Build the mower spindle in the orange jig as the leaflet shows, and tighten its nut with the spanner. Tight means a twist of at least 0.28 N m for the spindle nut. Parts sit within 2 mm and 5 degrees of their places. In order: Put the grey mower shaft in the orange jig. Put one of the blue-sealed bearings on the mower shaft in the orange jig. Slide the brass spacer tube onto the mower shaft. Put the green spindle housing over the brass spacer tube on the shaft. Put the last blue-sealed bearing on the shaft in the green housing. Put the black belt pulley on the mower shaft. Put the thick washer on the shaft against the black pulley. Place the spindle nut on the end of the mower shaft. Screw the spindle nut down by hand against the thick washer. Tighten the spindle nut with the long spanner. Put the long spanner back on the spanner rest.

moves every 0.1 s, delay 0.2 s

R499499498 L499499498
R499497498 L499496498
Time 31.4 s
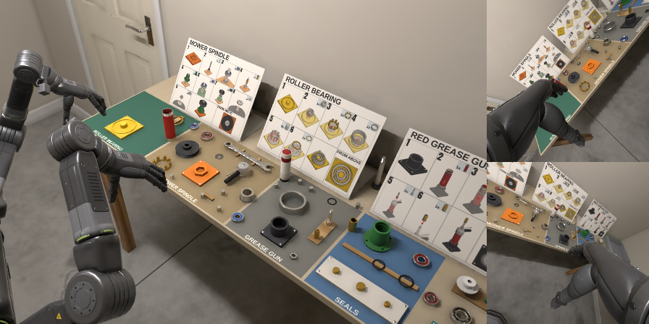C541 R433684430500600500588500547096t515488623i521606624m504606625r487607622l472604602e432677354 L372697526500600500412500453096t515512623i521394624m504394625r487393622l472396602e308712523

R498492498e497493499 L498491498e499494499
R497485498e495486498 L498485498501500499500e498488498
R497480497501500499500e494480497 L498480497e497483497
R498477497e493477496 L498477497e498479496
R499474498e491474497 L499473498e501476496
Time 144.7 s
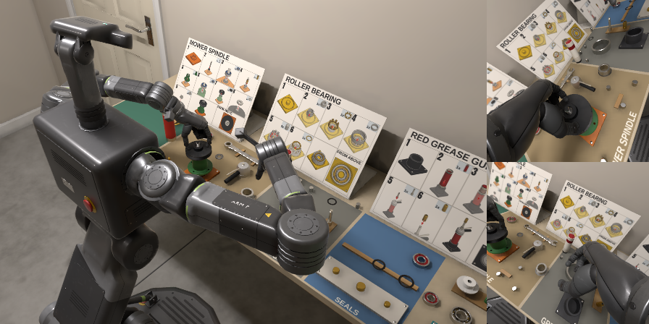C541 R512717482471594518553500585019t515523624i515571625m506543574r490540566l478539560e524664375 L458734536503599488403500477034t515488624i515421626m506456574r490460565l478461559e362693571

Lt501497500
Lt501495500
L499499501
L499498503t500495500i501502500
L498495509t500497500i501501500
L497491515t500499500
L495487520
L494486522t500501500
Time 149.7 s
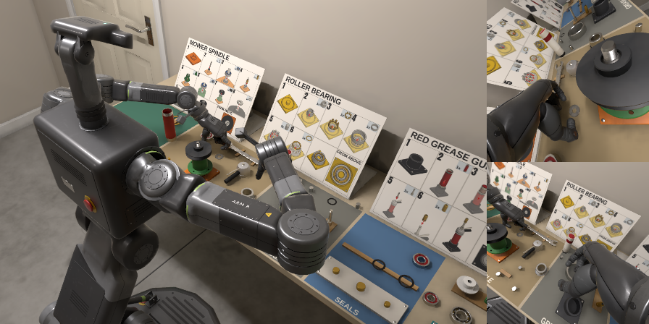C541 R512717482471594518553500585019t515523624i515571625m506543574r490540566l478539560e524664375 L472759560500600500406500535025t516481607i516425608m506456573r490460565l479461558e374699569

L500500501i500500498
hold
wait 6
L500501500t500499500i500502500
L501504499t500496499i500504499m500500498r500500498l500500499
L502509499t500499500i500501500m500500501r499500500l500500501
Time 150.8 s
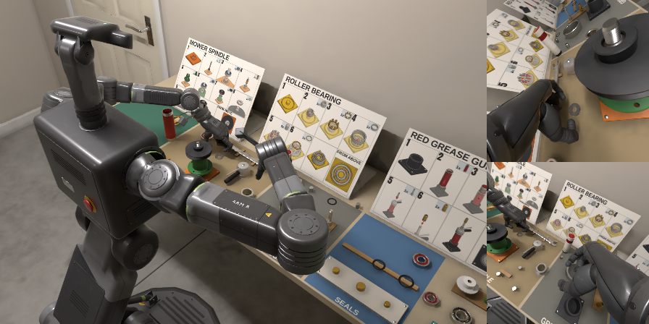C541 R512717482471594518553500585019t515523624i515571625m506543574r490540566l478539560e524664375 L473760561500600501407500537028t516483607i516423608m506456574r490460566l479461559e375699569

L502512499499500499500m500500501r500500501
L501512499m500500501r500500501
L501511499
L501507499
L500504499
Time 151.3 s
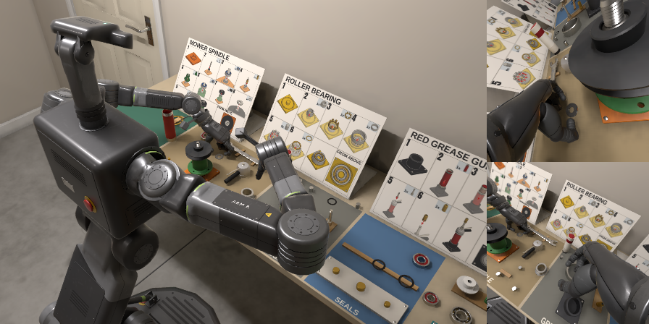C541 R512717482471594518553500585019t515523624i515571625m506543574r490540566l478539560e524664375 L474765560500600499407500537026t516482607i516424608m506456575r490460566l479461560e377702568

hold
hold
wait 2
L499500500
L499501500
hold
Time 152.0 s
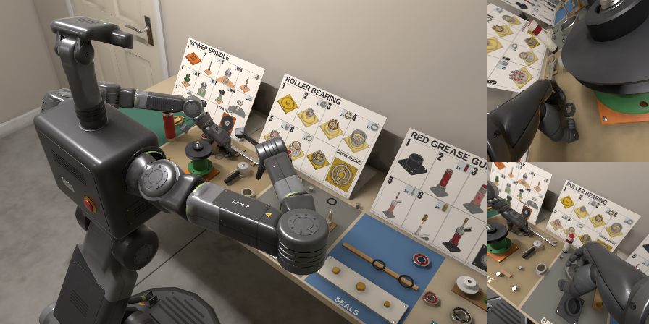C541 R512717482471594518553500585019t515523624i515571625m506543574r490540566l478539560e524664375 L475767560501600500407501537026t516482607i516424608m506456574r490460566l479461560e377703567

L499500500t501495500i501505500
hold
Li501505500
Li500505500
Li500505500
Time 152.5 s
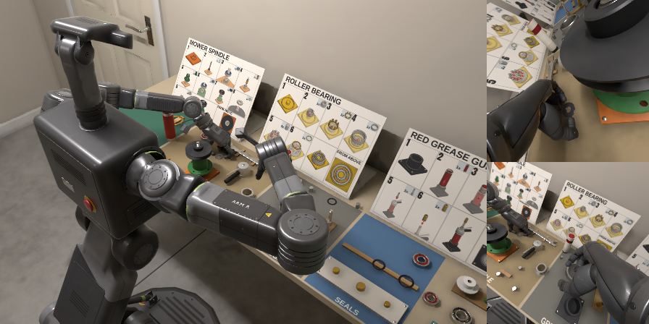C541 R512717482471594518553500585019t515523624i515571625m506543574r490540566l478539560e524664375 L475768560500600500407501537020t517478607i517429608m506456574r490460566l479461560e377703567

Lt500501500i500505500
Lt500504499i501505500
Li501505500
Lt499503500i500505500
Li500505500
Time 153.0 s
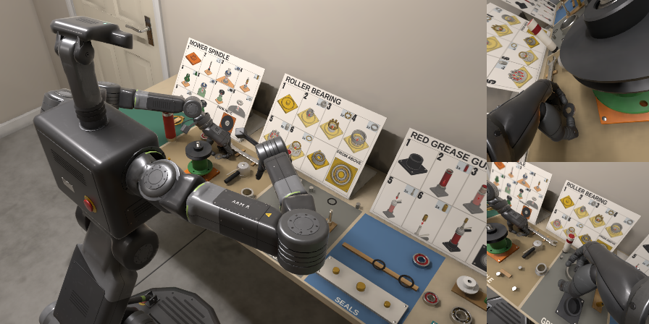C541 R512717482471594518553500585019t515523624i515571625m506543574r490540566l478539560e524664375 L475768560500600500407501537018t517479606i518435608m506457574r490460566l479461560e377703567

Lt499501500i500505500
Li500501500
Lt500497499i500502498m500500499r500500499l500500499
L499500500t501494499i501503497m500500497r500500497l500500497
hold
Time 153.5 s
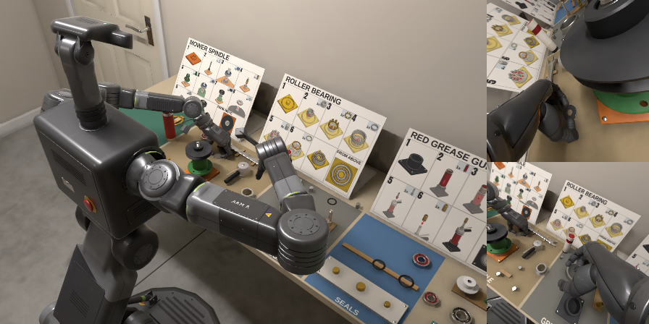C541 R512717482471594518553500585019t515523624i515571625m506543574r490540566l478539560e524664375 L475768560500600500407501537018t516481606i518440608m506457574r490460566l479461560e377703567

L499501500i501506497m500500497r500500497l501500497
Lt499498499m500500497r500500497l501499498
L499501500i501507497m500500497r500500497l501499498
hold
L499500500m500500497r500500497l500500498
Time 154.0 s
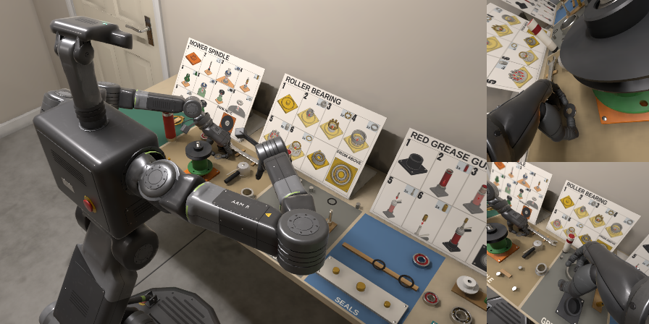C541 R512717482471594518553500585019t515523624i515571625m506543574r490540566l478539560e524664375 L475768560501600500407501537017t517479607i518437608m506456570r490460562l479460556e378703567

hold
hold
L499498500m500500497r500499498l500499498
L498496500
L498491499
L498485498500499500500t499497498m500499498r499499499l500499499
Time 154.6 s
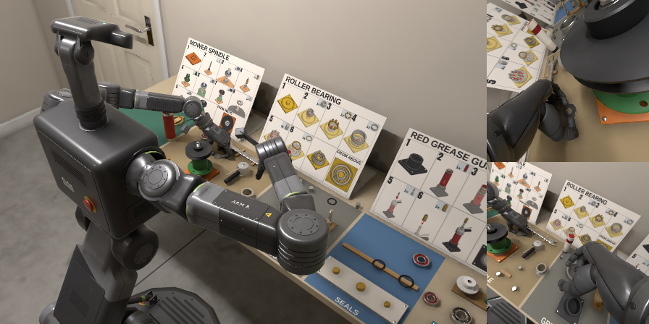C541 R512717482471594518553500585019t515523624i515571625m506543574r490540566l478539560e524664375 L474768560500600500407500538017t517479607i518438608m506456564r490459558l479459552e377703567

L497476496500498500500
L496469495500498500500
L494461493500497500500m500499500r500498499l500500499
L493456490500496500500
L490454487500494500500
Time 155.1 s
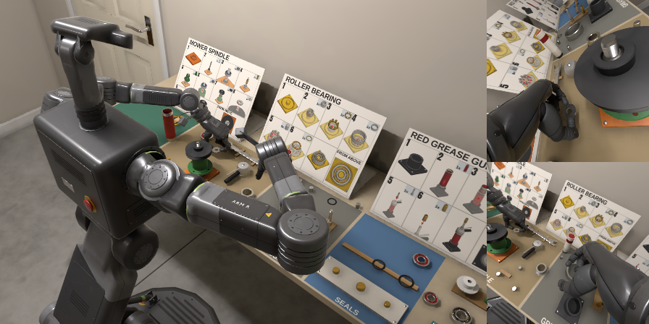C541 R512717482471594518553500585019t515523624i515571625m506543574r490540566l478539560e524664375 L473755558500600500406500534017t517479607i518438608m506455563r490458556l478458551e374698569

L488456483500493500500e488479506
L485460479499492500500
L483466475499490500500
L481476474500489501500
L482483474500489500500
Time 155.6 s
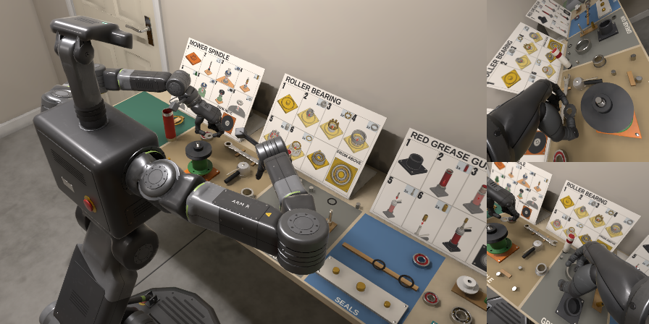C541 R512717482471594518553500585019t515523624i515571625m506543574r490540566l478539560e524664375 L467735549501600500403501523018t517479607i518438608m506455563r490457556l478458551e368690572

L484492477499491500500
L487498481499492500500
L491502487500494501500
L494503492500497501500
L497503497
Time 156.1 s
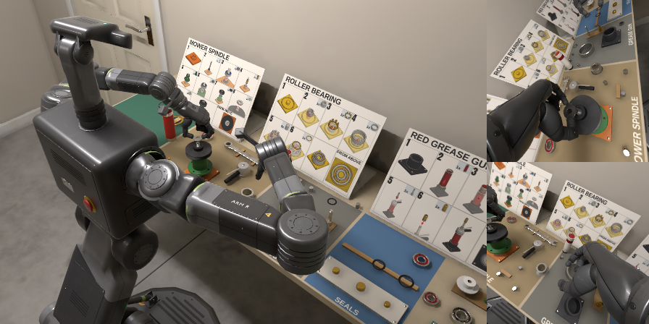C541 R512717482471594518553500585019t515523624i515571625m506543574r490540566l478539560e524664375 L459729538501600500400501505018t517479607i518438608m506455563r490457556l478458551e363688572

L499502500
L499501500
hold
hold
hold
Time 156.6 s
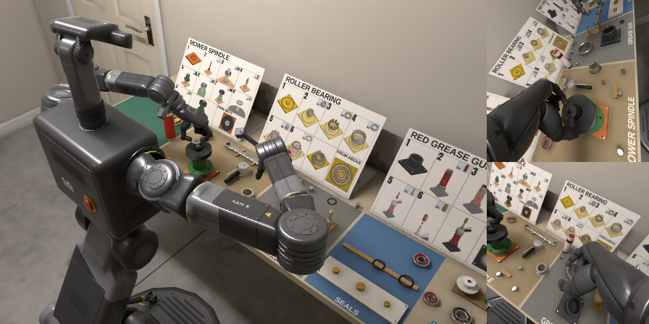C541 R512717482471594518553500585019t515523624i515571625m506543574r490540566l478539560e524664375 L458730536500600500400500504018t517479607i518438608m506455563r490457556l478458551e363689572

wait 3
L500499501
L501499501
L502500500500500499500
L503500500t498497498
L502501500
L501502501
L500503500
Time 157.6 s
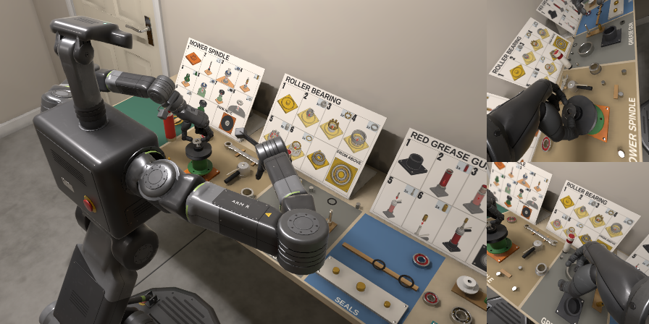C541 R512717482471594518553500585019t515523624i515571625m506543574r490540566l478539560e524664375 L459730536501600500400501504018t516479607i518438608m506455563r490457556l478458551e364689572

L500504500
L500505500
L499505500
L499504500
L499504501
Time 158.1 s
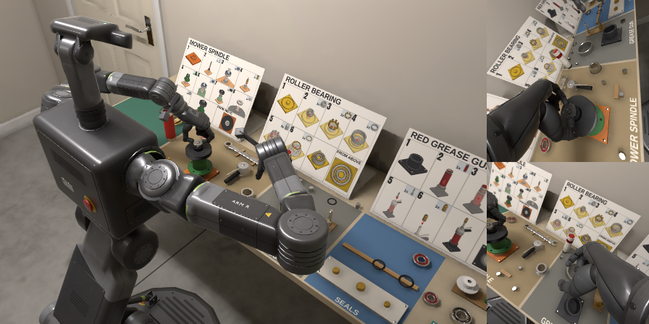C541 R512717482471594518553500585019t515523624i515571625m506543574r490540566l478539560e524664375 L460733536501600500400501504018t516479607i518438608m506455563r490457556l478458551e364690571

L500504501
L500503500
L500502500
hold
hold
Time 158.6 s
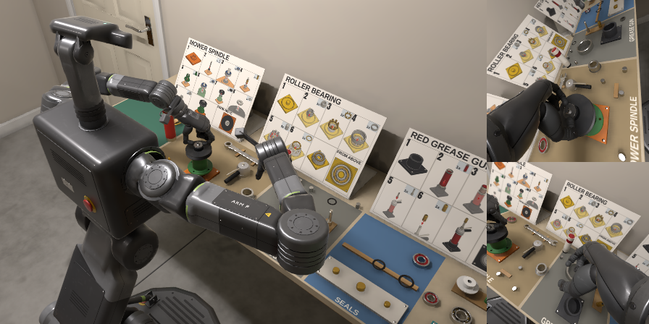C541 R512717482471594518553500585019t515523624i515571625m506543574r490540566l478539560e524664375 L460735536501600500400501504018t516479607i518438608m506455563r490457556l478458551e364691571

R502502499499501500500 Lt500499499i501503499
R505505498499502499500 Lt500500501i500501500
R510510496498503498500 Lt500501500i500499500
R514514493497505497500 L499499500t499502500i499498500
R519520489496507496500 Lt499503500i499497500
R522524485495508495500 L499497501t499505500i499491499m500501503r500502502l500501502
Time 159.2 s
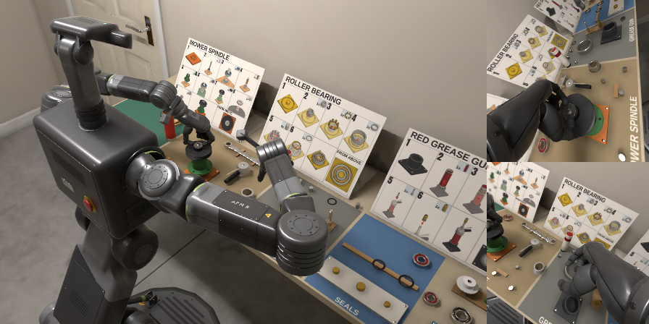C541 R515720481474595517556501583019t515523624i515571625m506543574r490540566l478539560e524665374 L460735536501600500400501504018t516479607i518437609m506455563r490457556l478458551e364691571

R523528481495510495500 L497493502500499499500t499508504i498486499m500502507r500501504l500501503
R524531477494511494500 L495488503499499499500t500505502m500502507r500502507l501502506
R520531473494511494500 L489486507498498500500t501501500i499494500m500501507l501501504
R517530470494510494500 L483485513498496500500t502497497i501505500m500500506r500501506l501502506
R512530466494510494500 L476484519497495499500t502491497i501505500e466483498
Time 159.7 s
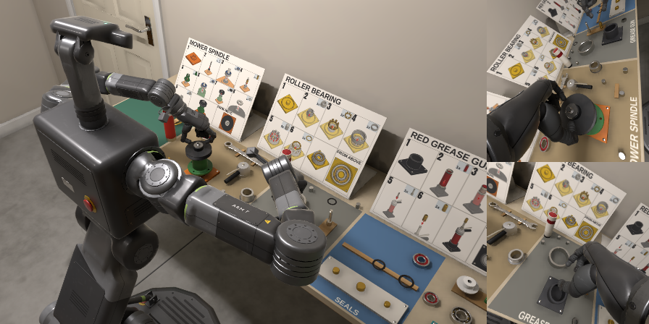C541 R526733472483598512568502573019t515523624i515571625m506543574r490540566l478539560e522668371 L459733537502600499400502503032t514487610i516424608m506457569r490459560l478459554e362690571

R508528464494510494500 L470484523496494499500i501505500
R503524464495509495500 L463488527495493499500t500496499i500503500l500500501
R501521466496508495500e488501485 L459490531494492499500t500497500
R499517471496506496500 L457493532494491499500
R498514477497505497500 L457494533494491499500t500498500
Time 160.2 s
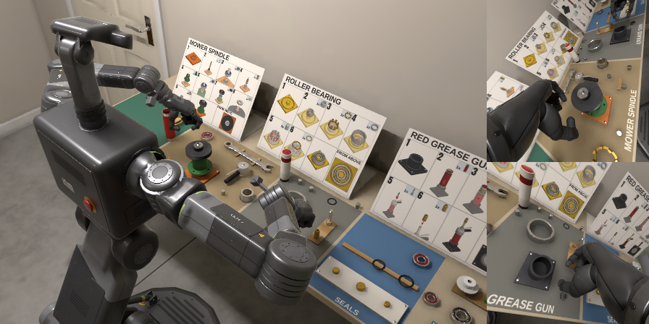C541 R533749454495600504580502560019t515523624i515571625m506543574r490540566l478539560e515673363 L446725547503600493400503493021t517479607i517429608m506457575r490460566l479461560e344682569

R498510484498503498500 L457495533494491499500t500501499i500501499
R499506489499502499500 L457494534494491499500t500499499i501504499m500500498r500500499l500499498
R499503494499501500500 L458494533494491499500t500501500i500501500m500500499r500500501l500499500
R500501498 L458494533494491499500t500497500i500502500m500500499r500500499l500500499
R501500500 L458494534494491500500t500499500i499498500m500500501r500500501l501500501
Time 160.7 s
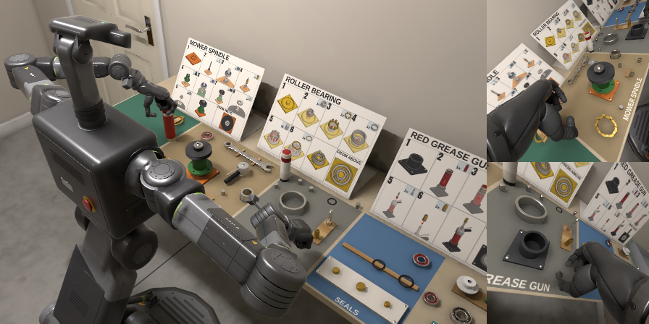C541 R532755442500600501585500553019t515523624i515571625m506543574r490540566l478539560e510672358 L423722563508598484403504477019t517478606i517431607m506457574r490460566l478461560e319672555

R501500500 L458494534494491500500i500498500
L462495530494492499500e486494483
L464495528494493499500
L470495524495494499500
L476496519497495500500
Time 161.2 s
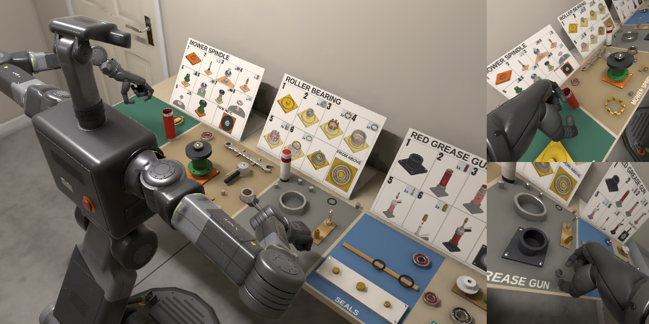C541 R532756441500600500585500553019t515523624i515571625m506543574r490540566l478539560e510673357 L399718581514596474409502460017t517476606i517430607m506457574r490460566l479461560e306665542

L483498514498496500500
L489499509498497500500
L495499505
L498499503
hold
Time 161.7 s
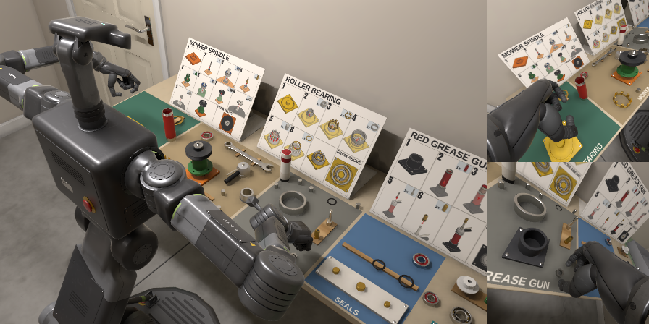C541 R532756442500600500585500553019t515523624i515571625m506543574r490540566l478539560e510673357 L389717589517594470412501453017t517476606i517430607m506457574r490459566l479461560e305663540

L501500501
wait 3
R501500501
R502500502 L503500501
hold
R502500501
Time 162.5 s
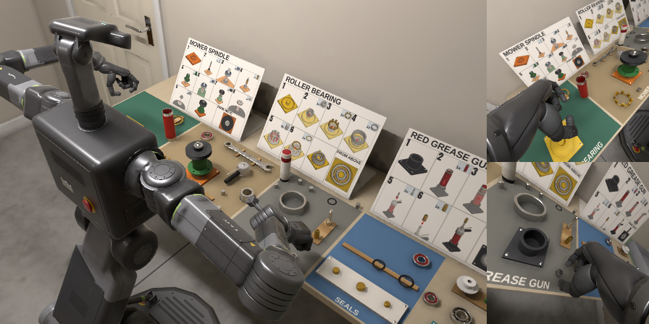C541 R532756442500600500585500553019t515523624i515571625m506543574r490540566l478539560e510673357 L388717589517594470412501453017t517476606i517430607m506457574r490459566l479461560e305664540

hold
L501500500
R501501500
R502503501e505497504
R502505501e506497506
R503509501
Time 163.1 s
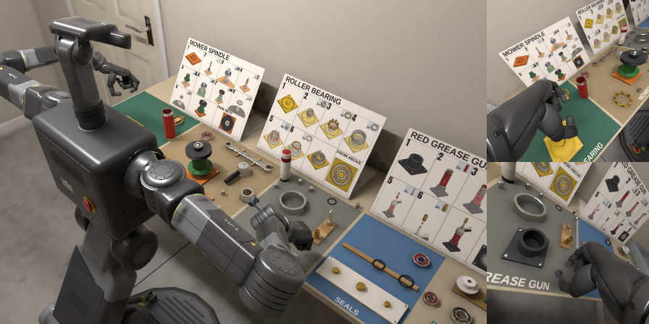C541 R533756442500600500585500553019t515523624i515571625m506543574r490540566l478539560e511673358 L389717589517594470412501453017t517476606i517430607m506457574r490459566l479461560e305664540

R504512501500501500500
R503513501e506503508
R503511501t500502500i500498500e504507504 Le499501500
R503507501499500501500t500505500i500495500e501506501 Le499501500
Rt500505500i500495500
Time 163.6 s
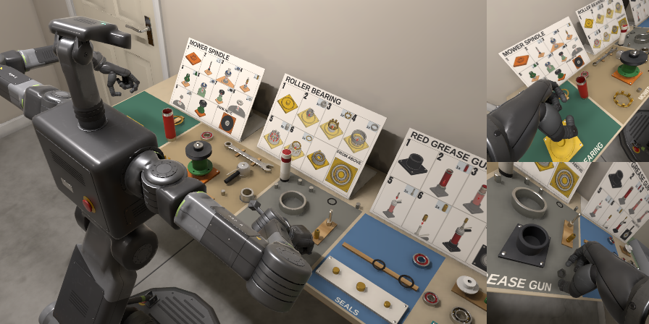C541 R534762442500600500586500552019t515523624i515571625m506543574r490540566l478539560e514673361 L389717590517594470412501453017t517476606i517430607m506457574r490459566l479461560e305664540

R501500500500500500500t500505500i500495500
R500500500t500504500i500495500
Rt500504500i500495500
Rt500504500i501494500
Rt500504500i501494500
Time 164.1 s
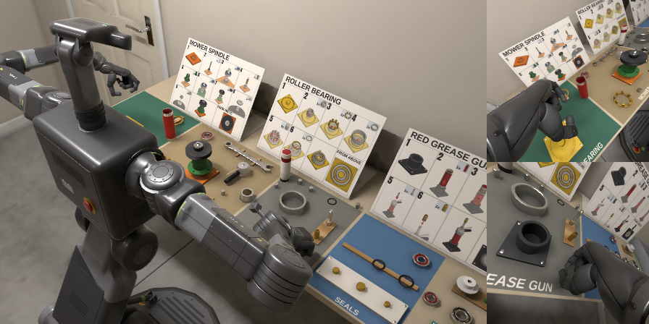C541 R534763442499600499585501552010t515529624i515565626m506543574r490540566l478539560e514674361 L389717589517594470412501453017t517476606i517430607m506457574r490459566l479461560e305664540

Rt500501499i500498499
Rt500505499i500494498m500500499r500500499l501500499
Rt501509497i501491496m500500497r500500497l501500497
Rt501507498i501494498
Rt501508498i501493498m500500497r500500497
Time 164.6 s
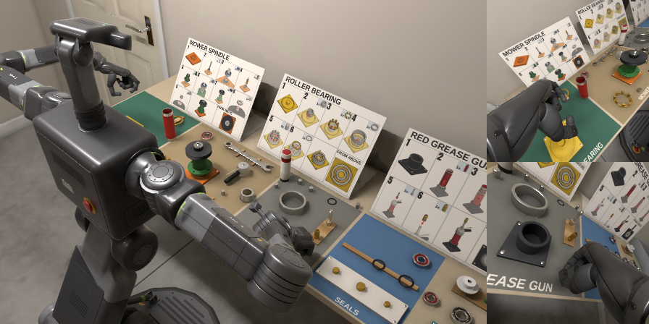C541 R534763442499600499585501552006t515531624i515560625m506543574r490540566l479539559e514674361 L389717590517594470412501453017t517476606i517430607m506457574r490459566l479461560e305664540

Ri501495499m500500497r500500497l500500498
Rt500505499i501495499m500500497
Rt500504499i501495499m500500497r500501498l500501498
R501501500
R501499500t500506498i501494498m500500497r500501498l500501498
